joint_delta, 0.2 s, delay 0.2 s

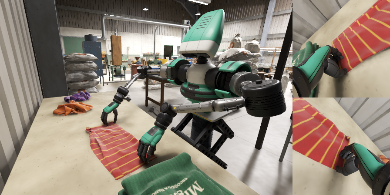R joints 92 62 -102 104 54 -46 50, 563 -240 835, 1 0 -100, 99 15 1, 35, tips 15 21 124, 21 72 126, 4 72 125, -12 73 122, -28 75 109. L joints 102 48 -114 118 42 -68 95, 501 143 835, 0 0 -100, -99 -16 -1, 36, tips 14 -21 124, 21 -72 125, 4 -72 125, -13 -73 122, -28 -75 109. Torso joints 227. Base. Camera 771 614 1268, -46 -84 -29, -88 48 1

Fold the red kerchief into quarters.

R497497499496499502501497t501503500i500496500m500498500r500496500l500498500 L496499499498497502502498t501498501i500501501m499502501r500504500l500502500 B500500500
